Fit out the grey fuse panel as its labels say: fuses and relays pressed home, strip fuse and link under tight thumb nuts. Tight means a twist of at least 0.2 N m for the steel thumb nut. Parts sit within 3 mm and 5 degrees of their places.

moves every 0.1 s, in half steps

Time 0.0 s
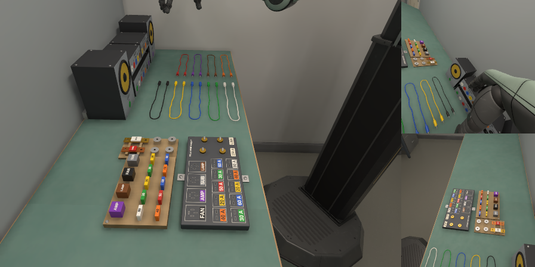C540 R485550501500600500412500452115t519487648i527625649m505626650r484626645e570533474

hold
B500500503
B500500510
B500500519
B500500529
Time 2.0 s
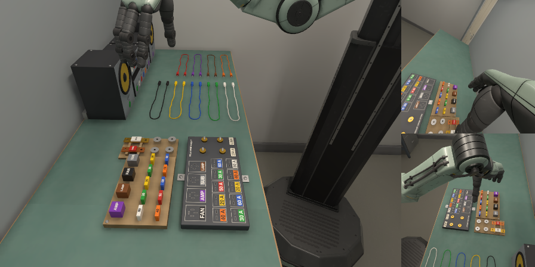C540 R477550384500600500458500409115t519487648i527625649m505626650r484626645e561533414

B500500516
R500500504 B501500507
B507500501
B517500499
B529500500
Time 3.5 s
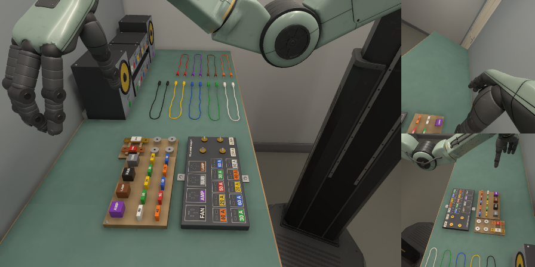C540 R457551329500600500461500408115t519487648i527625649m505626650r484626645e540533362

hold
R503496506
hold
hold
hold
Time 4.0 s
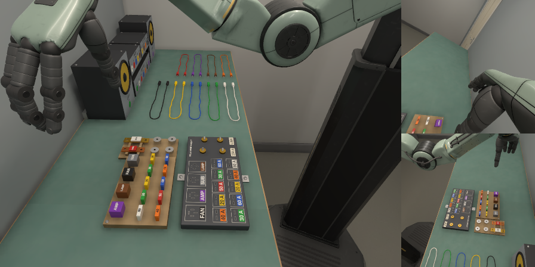C540 R457550329500600500461500408115t519487648i527625649m505626650r484626645e540533361

hold
hold
Ri501500500m501500500r500485501
Ri502500500m502500500r500454492
Ri503500500m502500500r502428461
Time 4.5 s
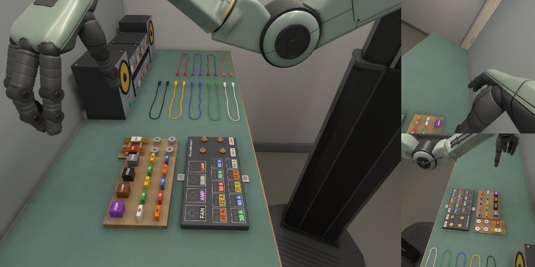C540 R457550329500600500461500408115t519487648i529625649m507626650r484592642e540533361

Rm502500500r503441442
Rr503472449
hold
Rr500499491
Rt500501500i500498501m500499500r500501495
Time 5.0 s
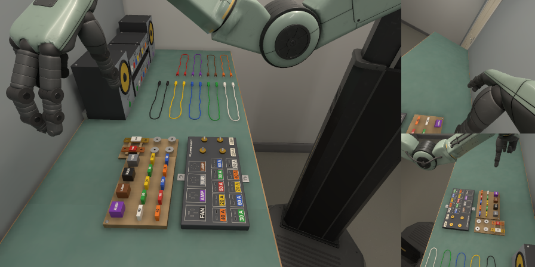C540 R457550329500600500461500408115t519487647i530625649m508626650r487547583e540533361

R510508499t500504501i500493501m500496500
R524520498t500507501i500490501m500492500
R545538498500502500500t500509501i500489500m500490500
R565554498500504500500t500510500i500490499m500490500
R581568495500506500500t500510500i500490500m500490500
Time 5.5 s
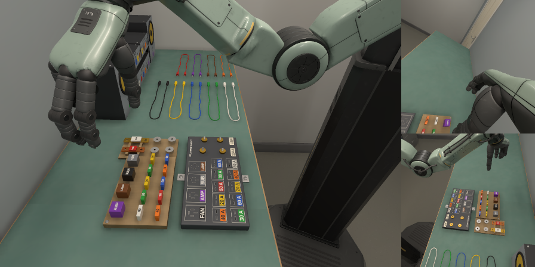C540 R468560329499600500459500409093t520499649i530609650m508613650r487549580e548544361

R591574494501506498500t500511500i500490500m500489500
R593578493501508498500t500511500i501490500m500489500
R595580494499508497500t500511500i500490500m500489500
R594582496499508497500t500511500i500490500m500489500
R590578496501506498500t500510500i500489500m500489500
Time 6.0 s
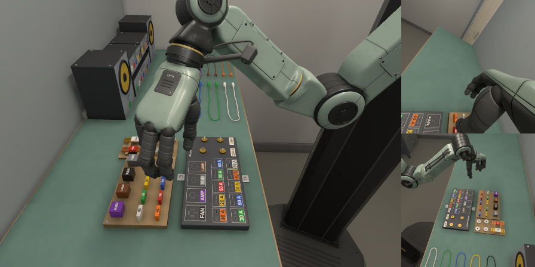C540 R494582327500600500452500412059t520516649i530593650m508596650r487549580e574568360

R579568494500506500500t500510500i500489500m500489500
R566558496t500509500i500489500m500489500
R552546497501502498500t500509500i500489500m500489500
R539534499t500510500i500489500m500489500
R523520499t500510500i500494500m500493500
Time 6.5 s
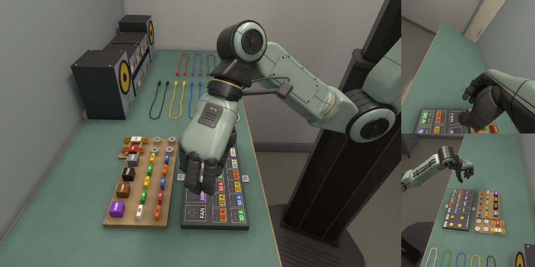C540 R509595327500600500449500414027t520531649i531575650m508578650r487549580e595577360

Rt500510500i500496500m500495500
Rt500504500m500496500
Rt500504500
R500500500498502499500t501509497i499495498m500494498r500500498
R496506503498514499500t500503499i500499499m500498499r500500499
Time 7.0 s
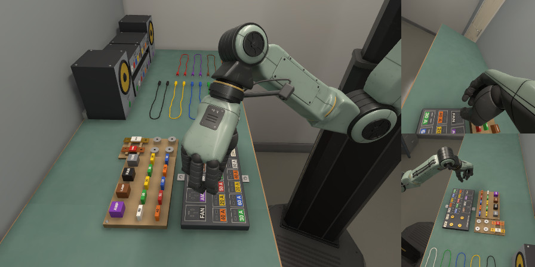C540 R509595327500600500448500415010t520542648i530571649m508571649r487549579e596578360

R490516506500532500500t499499500i500501500m500501500
R486522508500546500500r500500501
R485524510500554500500
R485522510502560501500
R486520508502562501500
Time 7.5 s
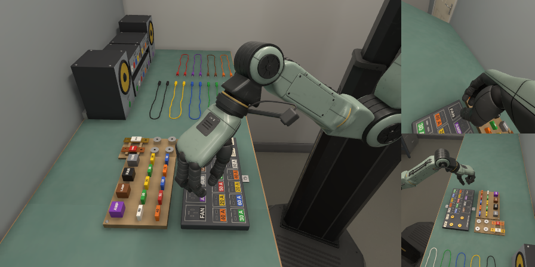C540 R506601329501600500414501448015t519539648i530573650m508573650r487549580e605580360

R486520508500562500500
R485522510500562500500
R483524509501558503500
R483526509501552503500
R486518508502536501500
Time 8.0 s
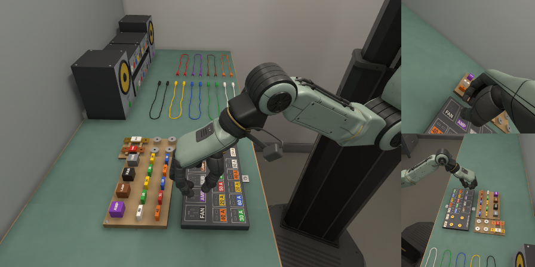C540 R502607331501600499400501495015t519539648i530573650m508573650r487549580e609581358

R494508503
hold
hold
R502496501
R500482500
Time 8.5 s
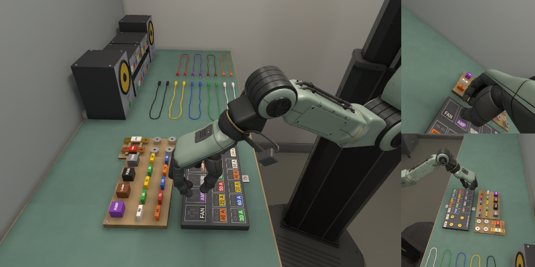C540 R501607332501600500400501501015t519539648i530573650m508573650r487549580e609581357

R494470499
R470468492499502502500
R443478486501502503500
R423502482502500505500
R414526481501500507500
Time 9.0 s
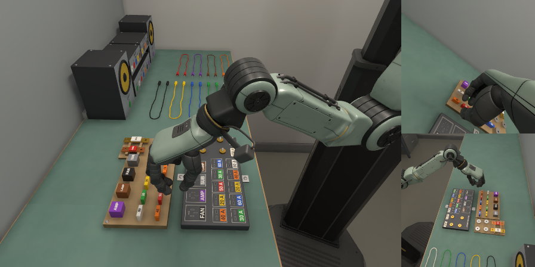C540 R488603329498600500400498502015t519539648i530573650m508573650r487549580e598578354

R433544485
R458554490500500504500
R482548495
R495534497500500504500
R500520500
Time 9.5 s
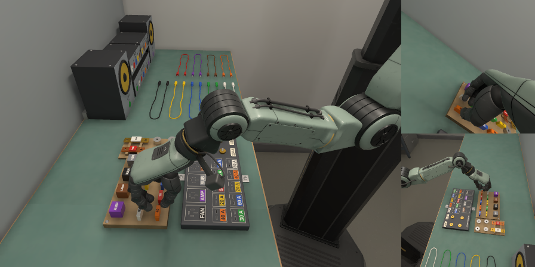C540 R479615327495600500400495502015t519539648i530573650m508573650r487549580e593576353

hold
hold
hold
R500510500
R500522500
R500528500
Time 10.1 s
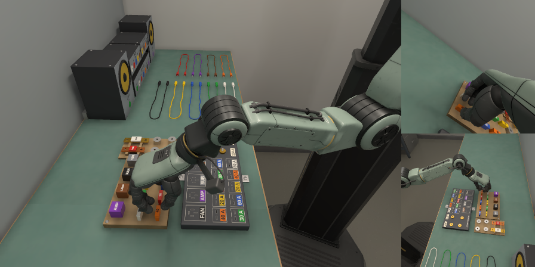C540 R479617327495600500400495502015t519539648i530573650m508573650r487549580e594576353

R500528500
R502526501
R502520501
R500512500
hold
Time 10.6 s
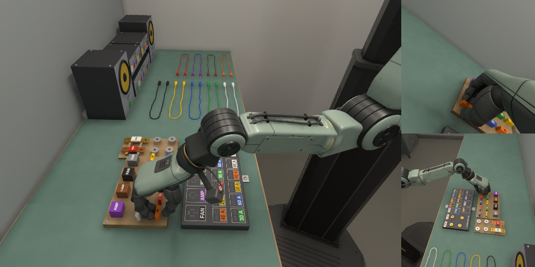C540 R479623327495600500400495502015t519539648i530573650m508573650r487549580e595577353

hold
Rt500501500i500499500m500499500
Rt500505500i500496500m500496500
hold
Rt500504500i500495500m500496500
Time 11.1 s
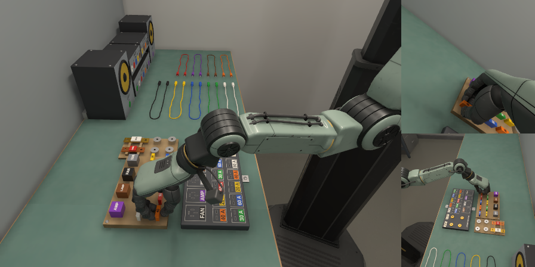C540 R479623327495600500400495502007t519543648i530569650m508570650r487549580e595577353

Rt500504500i500495500m500496500
Rt500501500i500495500m500495500
Rt500503499i500498499m500499499
Rt501511496i499496497m500497497r500500497
Rt502519493i498493496m500494496r500500496
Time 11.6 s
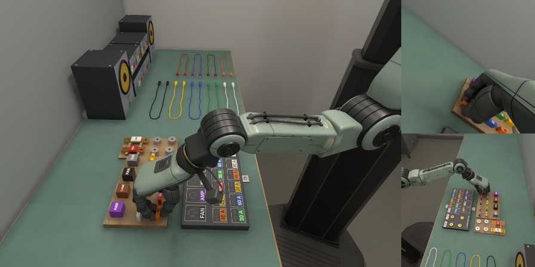C540 R479623327495600500400495502004t519545648i531567649m508568649r487549578e595577353

Rt502519493i498491497m499492496
R500496500i498491497r500500497
R500482500r500500497
R504466500r500500497
R525456500r500500497
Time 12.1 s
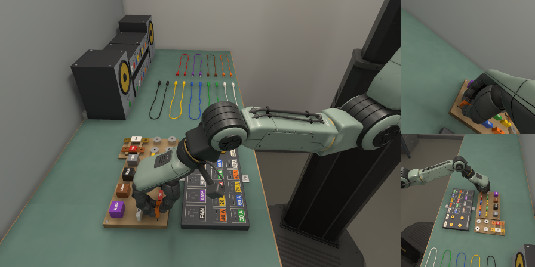C540 R480618327495600500400495502003t519546648i530567650m507568649r487549573e595577353

R551454499r500501497
R576466499
R592480499r500501497
R597494499
R592502499
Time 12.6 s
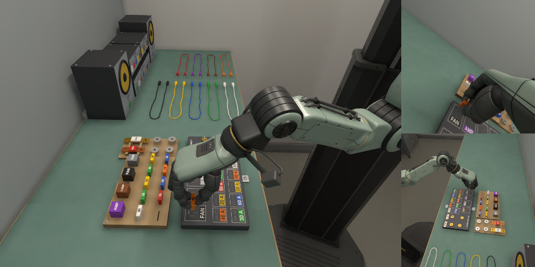C540 R502612327494600500400494502003t519546648i530567650m507568649r487550569e611581357

R579514499r500502498
R563520499
R539524499
R516526500
R503516499
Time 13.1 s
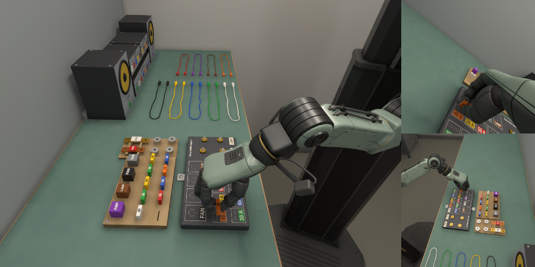C540 R514617327494600500400494502003t519546648i530567650m507568649r487552567e625583361

R501506498
hold
R502500501
hold
hold
R497502501500502500500
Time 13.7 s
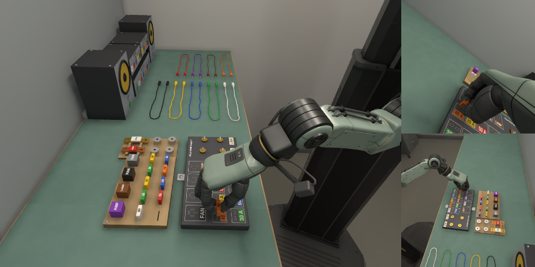C540 R514617327495600500400495502003t519546648i530567650m507568649r487552567e625583361

R497504501500504500500
R498504499
R498506499
R500508500
R500510500
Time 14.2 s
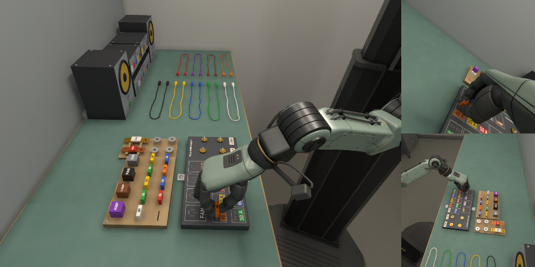C540 R513619327495600500400495504003t519546648i530567650m507568649r487552567e625583361

R500510500
R500510500
hold
hold
hold
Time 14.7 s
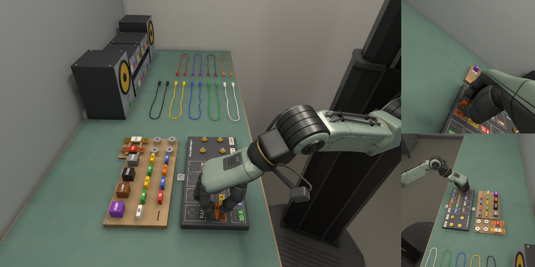C540 R513620327495600500400495504002t519546648i530567650m507568649r487552567e625583361

hold
R502508501t503520493i498489496m500490496
R502514501t504527489i497485494m500487494
R500516500t504528488
R500520500t504529488i497485494m499486494
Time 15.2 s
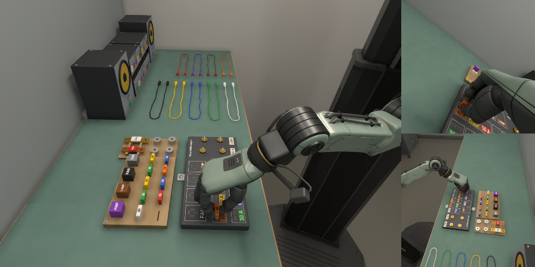C540 R513621327494600500400494504002t519546648i530567649m509567649r487552567e625582361

R500524500
R500526500
R500524500t504529487m498487493
R500528500
R500530500
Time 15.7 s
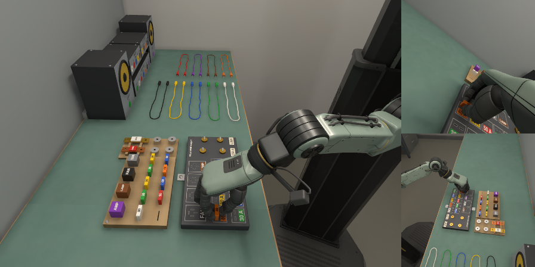C540 R513622326493600500400493504001t518546648i529566649m507567649r487552567e625582361

hold
hold
R502514501
R502502501t504522492i499489496m500490496
R499500502t501508498i500496499m500496499
Rt500499500i499500500m500500499
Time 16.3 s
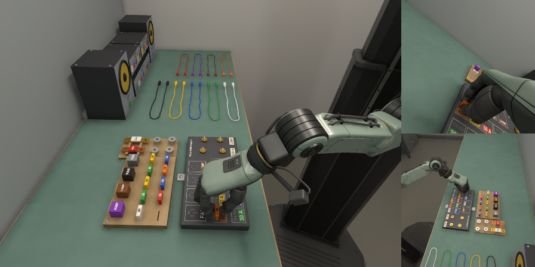C540 R513622327495600500400495504003t519545648i530566650m507567649r487552567e625583361

Ri499501500
Rt500500499m500501499
R500502500t500500499i500501500
Rt500498499i500503499m500503500
Rt500495500i501507499m500506500r500498504
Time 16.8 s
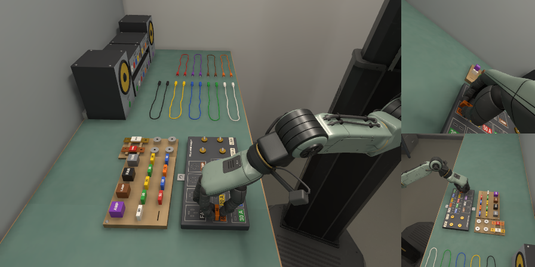C540 R513622327495600500400495504007t518543647i529569650m507570648r487552567e625583361

Rt500494501i501506500m501506501r500497507
Rt501496501i501504501m501503501r500497508
R500496500t501498501i501501501m501501501r500499507
R500482500t501498501r500500505
R497464501t501500501i501499500m500499500r500500504
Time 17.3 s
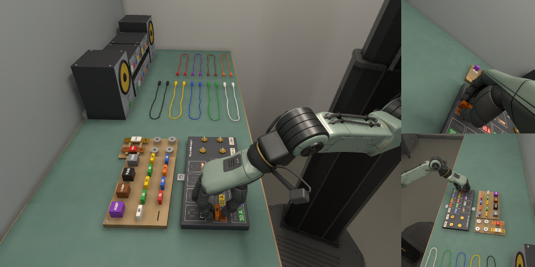C540 R514621327495600500400495504019t519537648i531575650m508575650r487549577e625583361

R486440504t501503500i500498500
R472424509t501514496i499493498m500494498r500500499
R447428516500498500500t500502500i500499500m500499500r500500501
R427446523t499498501r500500501
R413468529500498500500r500500501
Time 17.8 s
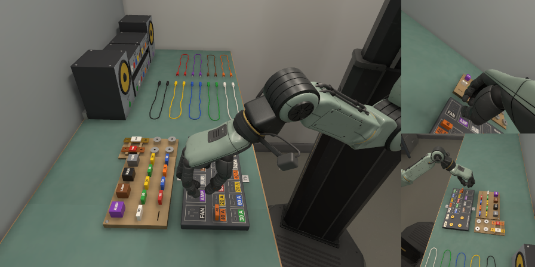C540 R503604330494600500400494503011t520542648i531572650m508572649r487548580e612581358

R407492530500498500500
R413518529500498500500
R423540526
R445554517
R469558510
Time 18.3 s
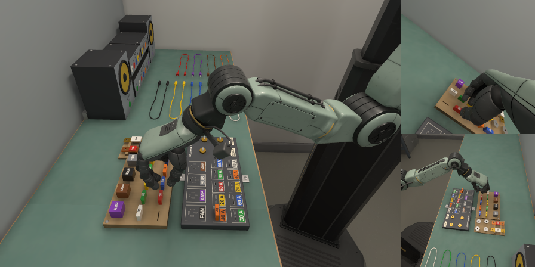C540 R481610337496600499400496501014t519540649i531573650m508573649r487548580e595577356

R486550504501498503500
R497536501
R503518499
R503506499
hold
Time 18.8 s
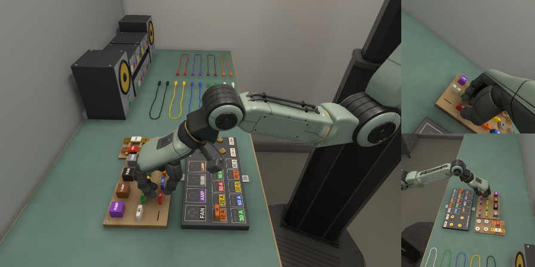C540 R479618338495600500400495500014t519540649i531573650m508573649r487548580e596577357

hold
R500512500
R500524500
R500528500
R500524500
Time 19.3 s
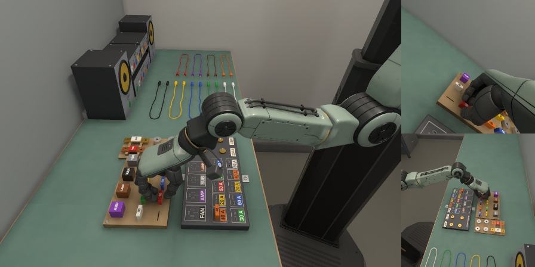C540 R479622338495600500400495501014t519540649i531573650m508573649r487548580e596578357

R500514500
hold
hold
Rt500503500i500498500m500499501
Rt500506500i500495500m500496501
Rt500506500i500495500
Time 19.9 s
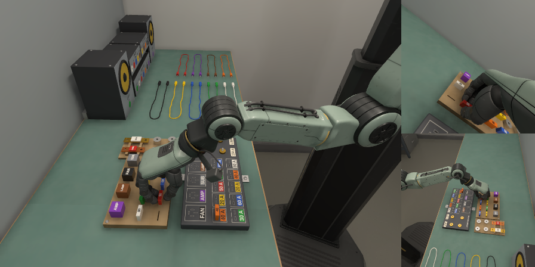C540 R479623338495600500400495501010t519542649i531571650m508572650r487548580e597578357

Rt500506500i500495500m500494500
Rt500501500m500494500
Rt501508498i499496499m500496498r500500499
Rt502516494i498493497m500494496r500500496
Rt503523491i498491496m499492495
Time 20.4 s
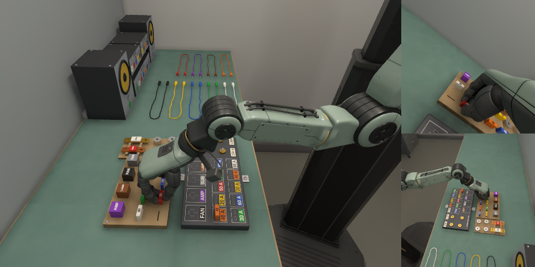C540 R479623338495600500400495501003t519545649i531568650m508568650r487549578e597578357

R500498500t502521492r500500496
R500482500t502521492i498489496m499490495r500500497
R504464500r500500497
R526456508r500500497
R552456513r500501497
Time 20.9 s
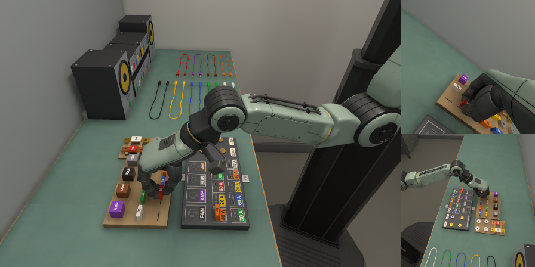C540 R481617338494600500400494500002t519546649i531568650m508568650r487549573e598578357

R577466523500502500500
R591478526r500501497
R595492526
R594504525
R581514523r500501498
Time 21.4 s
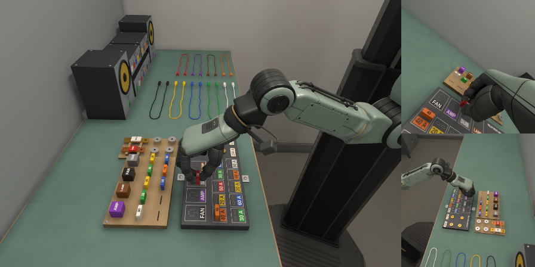C540 R505612345494600500400494501002t519546649i531568650m508568650r487550569e620582361

R563520519
R537526512
R516526504
R504516500
R502506501
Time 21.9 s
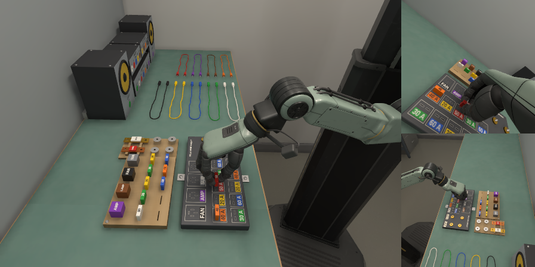C540 R514618348494600500400494501002t519546649i531568650m508568650r487551567e630583363

hold
hold
R498502499
R497506498
R498510499
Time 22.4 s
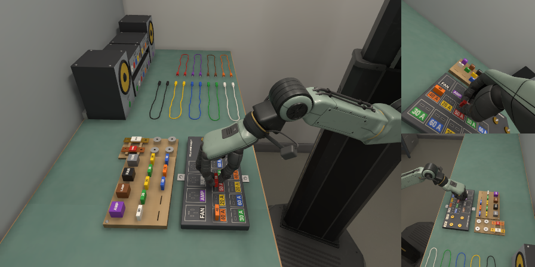C540 R514618348494600500400494501002t519546649i531568650m508568650r487551567e630583363

R500510500
R502510501
R502510501
R500508500
hold
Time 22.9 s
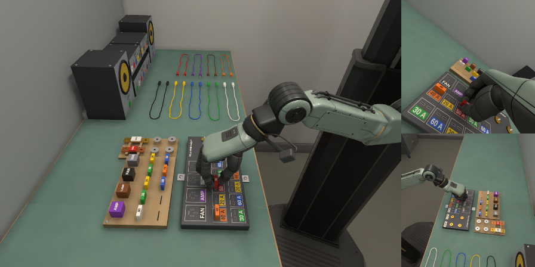C540 R514620348494600500400494501002t519546649i531568650m508568650r487551567e631582363

hold
hold
R501508498t503529488i497485494m499486493r500501500
R500512500t504531486i497483493m499485492
R500516500t504532486
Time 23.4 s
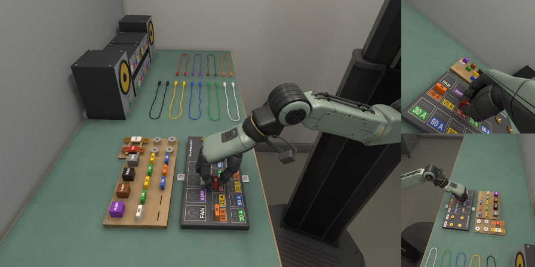C540 R514621347494600500400494501002t519547649i531567650m508568650r487552567e631582363

R500520500
R500522500
R500522500
R501524498
R501528498
